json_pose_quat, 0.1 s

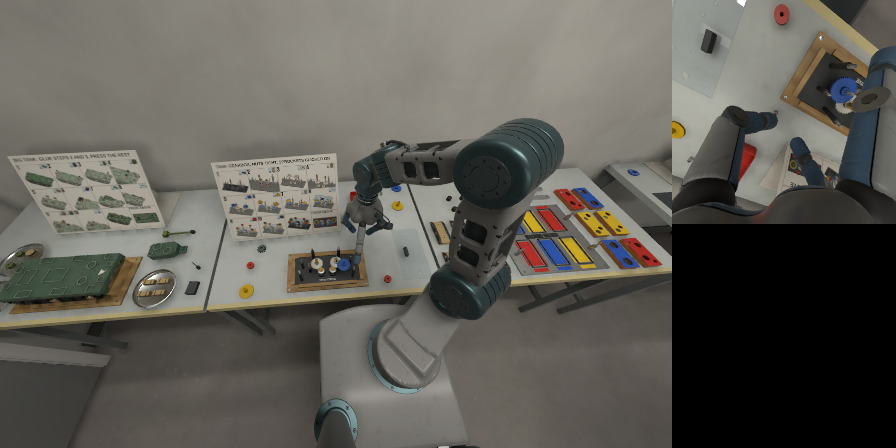R 429 44 121, -1 1 -100, 24 97 0, 31, tips 0 -25 157, 124 0 138, 0 25 157, -124 0 138. Base. Camera 12 158 754, 58 -4 -82, -7 -100 0
{"arm": {"position": [0.429, 0.044, 0.121], "rotation": [0.004, -0.120, -0.993, -0.003], "gripper": 0.031, "thumb": [0.000, -0.025, 0.157], "index": [0.124, 0.000, 0.138], "middle": [0.000, 0.025, 0.157], "ring": [-0.124, 0.000, 0.138]}, "base": [0.000, 0.000, 0.000]}

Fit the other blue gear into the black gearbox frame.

{"arm": {"position": [0.476, 0.010, 0.114], "rotation": [-0.001, -0.219, -0.976, -0.001], "middle": [0.000, 0.025, 0.158]}}
